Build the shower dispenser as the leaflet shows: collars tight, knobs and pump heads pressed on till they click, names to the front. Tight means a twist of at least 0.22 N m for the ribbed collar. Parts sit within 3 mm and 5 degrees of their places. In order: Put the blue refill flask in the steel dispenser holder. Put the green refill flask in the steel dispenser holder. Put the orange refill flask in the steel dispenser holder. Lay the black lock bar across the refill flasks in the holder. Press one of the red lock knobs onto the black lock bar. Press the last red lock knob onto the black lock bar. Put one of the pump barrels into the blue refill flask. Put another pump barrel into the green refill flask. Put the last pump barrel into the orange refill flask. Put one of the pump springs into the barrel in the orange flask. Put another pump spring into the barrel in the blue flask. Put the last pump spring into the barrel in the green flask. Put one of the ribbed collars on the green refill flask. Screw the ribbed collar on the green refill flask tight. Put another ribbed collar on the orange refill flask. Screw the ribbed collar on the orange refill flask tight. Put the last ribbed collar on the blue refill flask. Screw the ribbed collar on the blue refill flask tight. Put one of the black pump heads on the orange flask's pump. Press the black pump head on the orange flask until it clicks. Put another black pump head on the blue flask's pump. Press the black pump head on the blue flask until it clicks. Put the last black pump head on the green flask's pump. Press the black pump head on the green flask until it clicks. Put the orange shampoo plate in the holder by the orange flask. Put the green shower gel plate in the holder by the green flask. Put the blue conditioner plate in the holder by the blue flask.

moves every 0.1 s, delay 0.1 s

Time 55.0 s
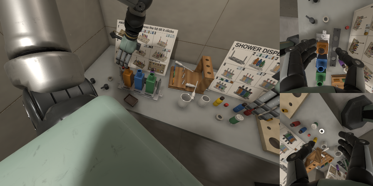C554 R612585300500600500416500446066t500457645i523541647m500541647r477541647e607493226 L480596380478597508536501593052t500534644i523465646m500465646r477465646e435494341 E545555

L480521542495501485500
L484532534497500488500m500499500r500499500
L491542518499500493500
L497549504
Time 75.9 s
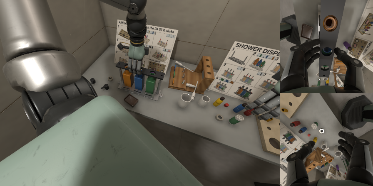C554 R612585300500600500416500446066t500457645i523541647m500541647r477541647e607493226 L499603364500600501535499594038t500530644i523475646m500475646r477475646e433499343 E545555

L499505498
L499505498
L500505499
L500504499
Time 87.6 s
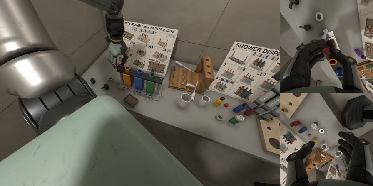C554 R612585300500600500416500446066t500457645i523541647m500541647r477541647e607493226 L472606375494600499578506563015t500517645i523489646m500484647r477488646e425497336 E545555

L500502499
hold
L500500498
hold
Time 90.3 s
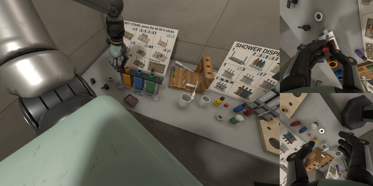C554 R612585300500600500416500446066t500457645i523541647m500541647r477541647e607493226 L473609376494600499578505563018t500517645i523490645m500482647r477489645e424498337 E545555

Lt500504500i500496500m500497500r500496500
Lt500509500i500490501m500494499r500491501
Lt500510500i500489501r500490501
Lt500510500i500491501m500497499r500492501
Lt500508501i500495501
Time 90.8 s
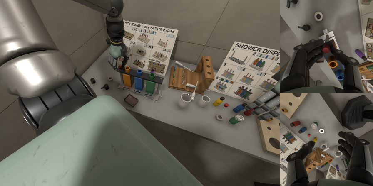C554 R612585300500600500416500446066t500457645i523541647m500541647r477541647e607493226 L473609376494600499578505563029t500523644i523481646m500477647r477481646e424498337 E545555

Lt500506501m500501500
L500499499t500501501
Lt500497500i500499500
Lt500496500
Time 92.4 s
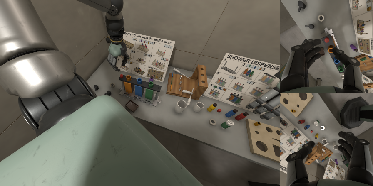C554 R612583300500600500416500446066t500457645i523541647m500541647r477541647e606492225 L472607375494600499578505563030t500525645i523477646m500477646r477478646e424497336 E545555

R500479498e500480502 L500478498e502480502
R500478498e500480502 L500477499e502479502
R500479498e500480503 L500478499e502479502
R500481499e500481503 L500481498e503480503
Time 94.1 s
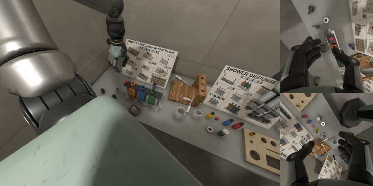C554 R612585300500600500416500446066t500457645i523541647m500541647r477541647e609493227 L473609376494600499578505563030t500524645i523477646m500477646r477478646e424498335 E545555

B513480567
B514478573
B515478574
B515478575
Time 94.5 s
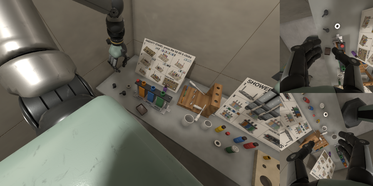C554 R612585300500600500416500446066t500457645i523541647m500541647r477541647e608493229 L473609376494600499578505563030t500524645i523477646m500477646r477478646e423498335 E545555

B514478572
B513480566
B511482559
B509486549
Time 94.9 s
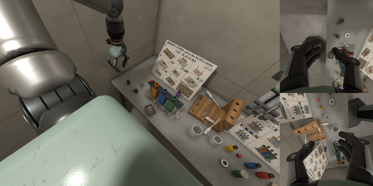C554 R612585300500600500416500446066t500457645i523541647m500541647r477541647e608493227 L472609376494600499578505563030t500524645i523477646m500477646r477478646e423498335 E545555

B507489538
B505492526
B502496513
hold
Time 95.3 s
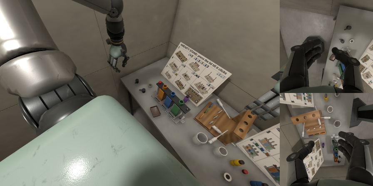C554 R612585300500600500416500446066t500457645i523541647m500541647r477541647e607493226 L472609376494600499578505563030t500524645i523477646m500477646r477478646e424498337 E545555

hold
hold
hold
hold
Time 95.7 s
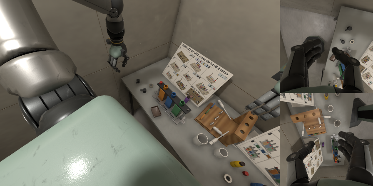C554 R612585300500600500416500446066t500457645i523541647m500541647r477541647e607493225 L473609376494600499578505563030t500524645i523477646m500477646r477478646e425498337 E545555

E497500
E480500
E452500
E419500
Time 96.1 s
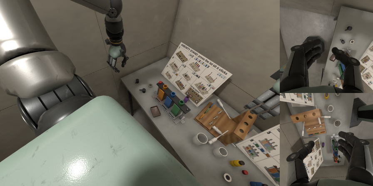C554 R609585305500600500418500442066t500457645i523541647m500541647r477541647e607493230 L466609374494600499575505566030t500524645i523477646m500477646r477478646e420498333 E543555

E389500
E366500
E353500
E351500
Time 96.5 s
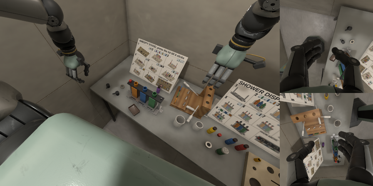C554 R564585346500600500454500411066t500457645i523541647m500541647r477541647e597493279 L406609342495600496536505593030t500524645i523477646m500477646r477478646e383498284 E515555

E361500
E383500
E413500
E448500
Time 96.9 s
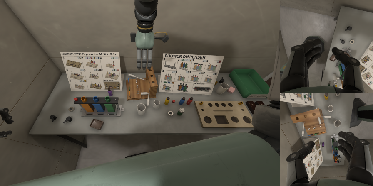C554 R492585361500600500511500401066t500457645i523541647m500541647r477541647e556493323 L362609270498600494478505597030t500524645i523477646m500477646r477478646e375498210 E482555

hold
hold
hold
hold
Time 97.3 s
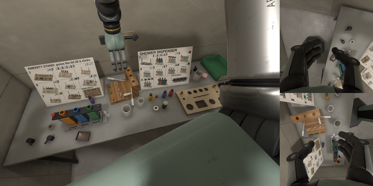C554 R475585359500600500524500403066t500457645i523541647m500541647r477541647e544493330 L358609252499600494466505594030t500524645i523477646m500477646r477478646e379498194 E474555

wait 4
L502499499501499500500
L502499498501498499500
L502500497501497499500
L502501496502496499500
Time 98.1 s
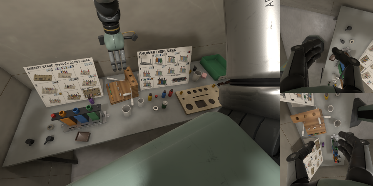C554 R475585359500600500524500403066t500457645i523541647m500541647r477541647e544493330 L359609251500600495464505593030t500524645i523477646m500477646r477478646e379498192 E474555

L503501496503496498500
L503501496504495497500e496512488
L504502497504494497500e496514486
L505503497504493496500e496514486
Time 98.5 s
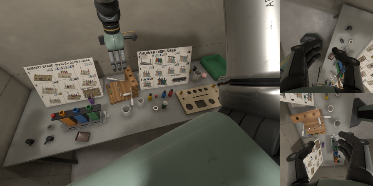C554 R475585359500600500524500403066t500457645i523541647m500541647r477541647e544493330 L359610250504600500457502590030t500524645i523477646m500477646r477478646e378503186 E474555

L507504498504493495500e496515486
L509505500505493495500e495518485
L510506502505493494500e494521486
L512506503505493493500e494523486
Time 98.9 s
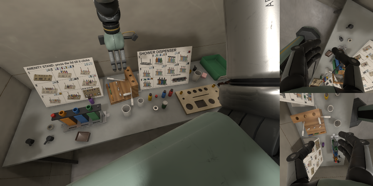C554 R475585359500600500524500403066t500457645i523541647m500541647r477541647e544493330 L362612250511599508448499585030t500524645i523477646m500477646r477478646e377510179 E474555

L514507505506493492500e494527487
L516508509506494492500e493529489
L519508512506495492500e493530492
L522507515506495491500e493531494
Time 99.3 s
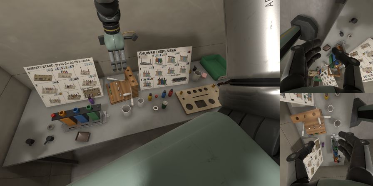C554 R475585359500600500524500403066t500457645i523541647m500541647r477541647e544493330 L368616254521596518440499580030t500524645i523477646m500477646r477478646e375522173 E474555

L524506518506496490500e492533497
L526505521505497490500e490536502
L528504524505498490500e490535506
L531502527505500490500e490535512
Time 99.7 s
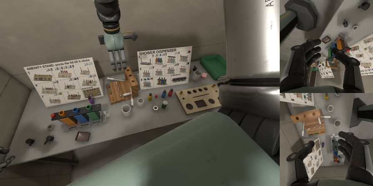C554 R475585359500600500524500403066t500457645i523541647m500541647r477541647e544493330 L378619263534590527435502576030t500524645i523477646m500477646r477478646e371536173 E474555

L533500529504501490500e488533515
L535497530504502490500e488530520
L536494530503504491500e490528524
L537491530503505493500e490524527
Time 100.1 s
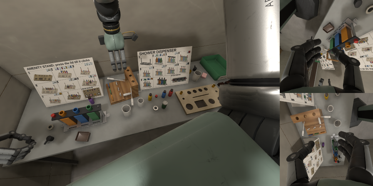C554 R475585359500600500524500403066t500457645i523541647m500541647r477541647e544493330 L393618276547582531437507578030t500524645i523477646m500477646r477478646e367548181 E474555

L538489529502506494500e490519532
L537487527501507495500e492515535
L537486525501508496500e492510538
L537486523500508498500e494503539
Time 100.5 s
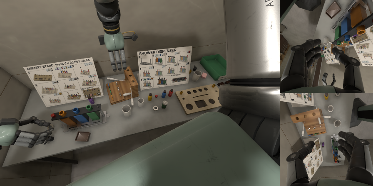C554 R475585359500600500524500403066t500457645i523541647m500541647r477541647e544493330 L409614289557577528446510584030t500524645i523477646m500477646r477478646e363555195 E474555

L535484520499508500500e495497541
L534484517499509501500e496492542
L531485514499509502500e498489540
L528485511498508504500e499484539
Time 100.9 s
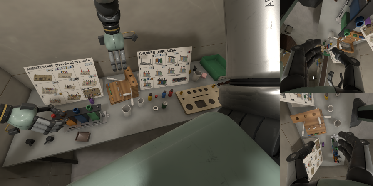C554 R475585359500600500524500403066t500457645i523541647m500541647r477541647e544493330 L423608297560577519458511590030t500524645i523477646m500477646r477478646e361552212 E474555

L524486509497507506500e502479538
L521486507498507508500e505476536
L518487506498506509500e508471534
L515489504497506510500e508470532
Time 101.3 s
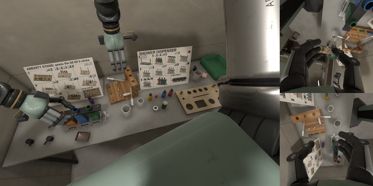C554 R475585359500600500524500403066t500457645i523541647m500541647r477541647e544493329 L433602301554584510467510594030t500524645i523477646m500477646r477478646e363541227 E474555

L511490502497505511500e510469528
L507490502498503511500e513467524
L504490501498502511500e513468520
L501490500498502512500e514470519
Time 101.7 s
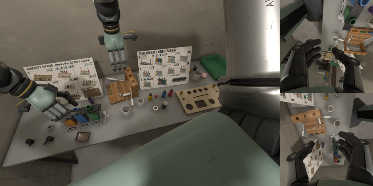C554 R475585358500600500524500403066t500457645i523541647m500541647r477541647e544493329 L436598302540591503471509595030t500524645i523477646m500477646r477478646e367527237 E474555

L499491500498501512500e515469516
L497492500499500511500e516470512
L495491500499500511500e516472510
L494491499499500511500e516474509
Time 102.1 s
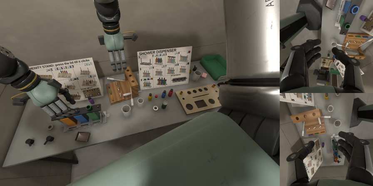C554 R475585358500600500524500403066t500457645i523541647m500541647r477541647e544493329 L434595302524597501471507595030t500524645i523477646m500477646r477478646e374514242 E474555

L494492499499499510500e515476507
L494492499500498509500e514479505
L494492499500498508500e513481504
L494493499500499507500e512484503
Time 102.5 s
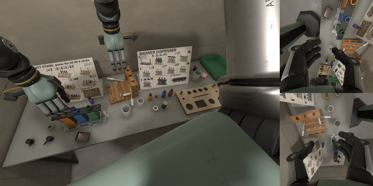C554 R475585359500600500524500403066t500457645i523541647m500541647r477541647e544493329 L431591302510600500468503595030t500524645i523477646m500477646r477478646e380504244 E474555

L494494499500499506500e511487503
L495495499500499505500e509489502
L497496499500499504500e506492502
L499497499e504495502
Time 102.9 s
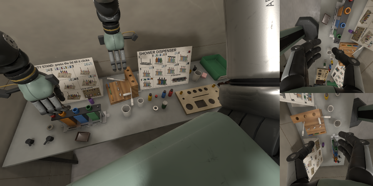C554 R475585359500600500524500403066t500457645i523541647m500541647r477541647e544493329 L428589302502600500467501594030t500524645i523477646m500477646r477478646e383499244 E474555

L500498499
L500499499500500501500
hold
L501499499
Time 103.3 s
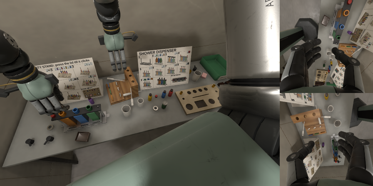C554 R475585359500600500524500403066t500457645i523541647m500541647r477541647e544493329 L427589302500600500466500594030t500524645i523477646m500477646r477478646e384499244 E474555

hold
R503502499500503500500t500503500i500497500m500497500r500497500 L497499497
R508508500500510500500t500506500i500494500m500494500r500494500 L488499493e497497488
R514516501501518500500t500510500i500491500m500491500r500491500 L478499488e494495479
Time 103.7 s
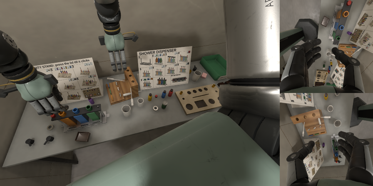C554 R477587359500600500517500402062t500459645i523539647m500539647r477539647e545494330 L425589301500600500466500594030t500524645i523477646m500477646r477478646e383498242 E474555

R520523503501525500500t500511500i500489500m500489500r500489500 L470499484e488501473
R523527503501530501500t500512500i500489500m500489500r500489500 L469499483e486506474
R524530504501533501500t500505499i500497499m500497499r500497499 L476500487500500500500e489506481
R525530504501533501500t500501500i500499500m500499500r500499500 L485500492
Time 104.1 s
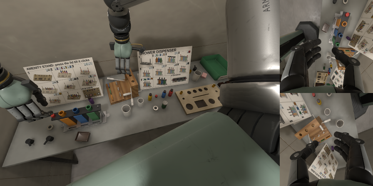C554 R486598361499600501474501403040t500470645i523527647m500528647r477528647e554501337 L412588295500600500466500594030t500524645i523477646m500477646r477478646e378499231 E474555

R526531504500533501500t500502500i500498500m500498500r500497500 L492500495
R526530504500533501500t500505499r500497500 L497499498
R525529504501533501500t500513497i500493499m500493499r500493499
R525530504501533501500t500501500i500498500m500498500r500499500e521529510
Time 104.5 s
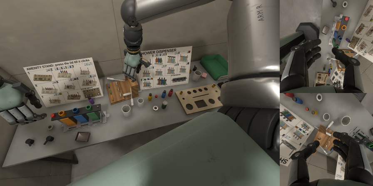C554 R496612363498600502431500428033t500475644i523525646m500525646r477525646e564512341 L410589294500600500466500594030t500524645i523477646m500477646r477478646e377500228 E474555

R525531504500533501500t500498501e521531509
R525530504500533501500e519526506
R525529504500534501500t500498501i500501500
R525530503501534501500m500501500
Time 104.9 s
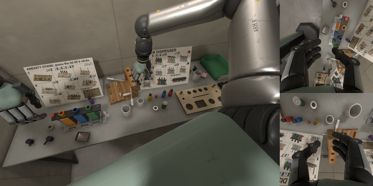C554 R507626366498600503404499471033t500474645i523524646m500524646r477525646e574524344 L410589294500600500466500594030t500524645i523477646m500477646r477478646e377500229 E474555

R524530503501533501500
R524530504500533502500
R524530504500533502500e515520499
R524530504500533502500e516522498
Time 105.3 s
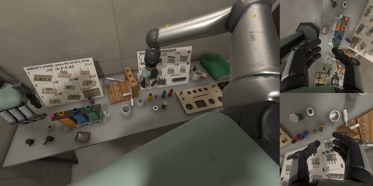C554 R517640368497600504402496521034t500473645i523525646m500525646r477525646e582533344 L410589294500600500466500594030t500524645i523477646m500477646r477478646e377500229 E474555

R525530504500533502500e518529497
R525529504500533502500
R525530504500533502500
R523532503500531502500
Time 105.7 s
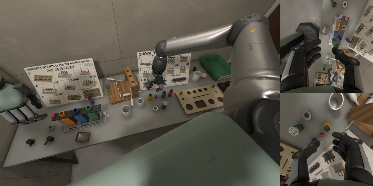C554 R528654371497600505425494566034t500473645i523525646m500525646r477525646e590545342 L410590294500600500466500594030t500524645i523477646m500477646r477478646e377500229 E474555

R519534503501527502500
R514533502501520501500
R508526500500510500500
R503518499500503500500
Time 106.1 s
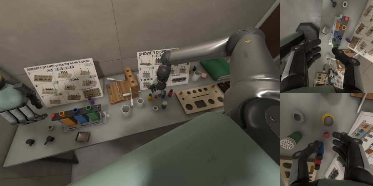C554 R535668372497600506449493586034t500473645i523525646m500525646r477525646e591553341 L410590294500600500466500594030t500524645i523477646m500477646r477478646e377500229 E474555

R500509499
R499504498
hold
R500499499
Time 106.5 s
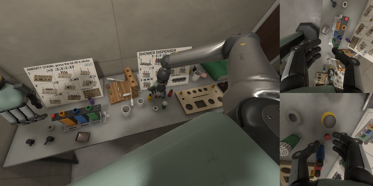C554 R535671372497600506449493586034t500473645i523525646m500525646r477525646e591555341 L410590294500600500466500594030t500524645i523477646m500477646r477478646e377500229 E474555

hold
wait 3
R499499498 L499500498
R498499498
L499499498
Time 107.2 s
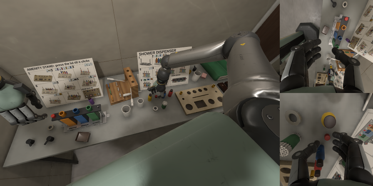C554 R534671372496600506449493586034t500473645i523525646m500525646r477525646e591555341 L409590294500600500466500594030t500524645i523477646m500477646r477478646e377500229 E474555

hold
hold
R500508501500501500500e494501503
R499516502
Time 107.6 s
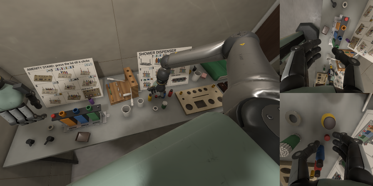C554 R534672372496600506449493586034t500473645i523525646m500525646r477525646e590554342 L409589294500600500466500594030t500524645i523477646m500477646r477478646e377500229 E474555

R499517502
R499514500 L500499499
R500508499 L500500498
hold
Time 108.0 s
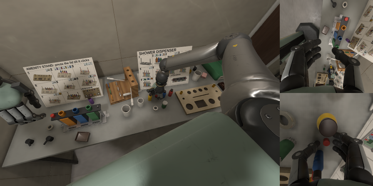C554 R534678373497600506450493586034t500473645i523525646m500525646r477525646e587557342 L409588294500600500466500594030t500524645i523477646m500477646r477478646e377500228 E474555

hold
Rt500504500i500497500m500497500r500497500
Rt500507500i500493500m500493500r500493500
Rt500510500i500490500m500490500r500490500
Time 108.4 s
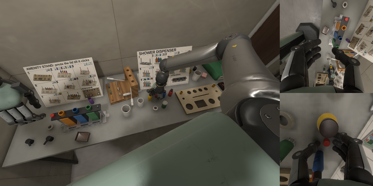C554 R534678373497600506450493586029t500476645i523522646m500522646r477522647e587557343 L409588294500600500466500594030t500524645i523477646m500477646r477478646e377500228 E474555

Rt500505500i500496500m500496500r500496500
Rt500505499i500498500m500498500r500498500
Rt500509497i500496499m500496499r500496499
Rt500512495i500494498m500494498r500494498
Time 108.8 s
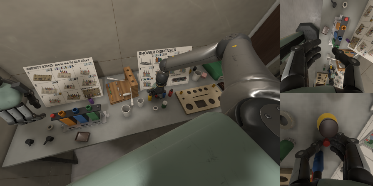C554 R534678373497600506450493586017t500483644i523517646m500518647r477517646e587557343 L409588294500600500466500594030t500524645i523477646m500477646r477478646e377500228 E474555

Rm500493498
Rt500508497i500496499m500491497r500496499
Rm500490497
Rt500506498
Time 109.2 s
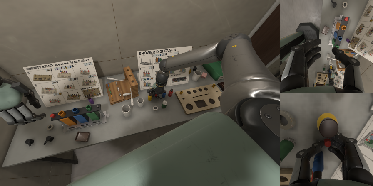C554 R534678373497600506450493586015t500487643i523511645m500519647r477511645e587557343 L409588294500600500466500594030t500524645i523477646m500477646r477478646e377500228 E474555

Rm500489497
Rr500499500
R500493499
R500482499
